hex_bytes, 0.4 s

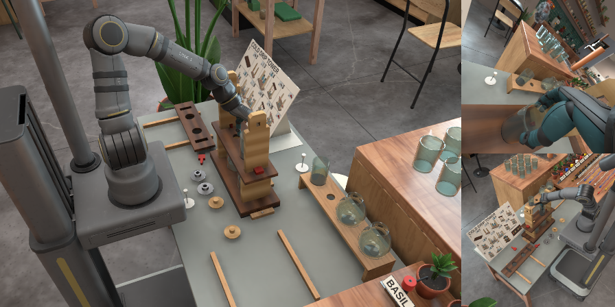R 38 768 928, -1 100 0, 91 1 -42, 49, tips 12 8 105, 18 69 105, 3 70 105. Base. Camera 1011, -2 67 74, 100 3 0

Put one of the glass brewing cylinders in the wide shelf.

80080080080080080034780A73C8058028AB8057FB89B806800800800
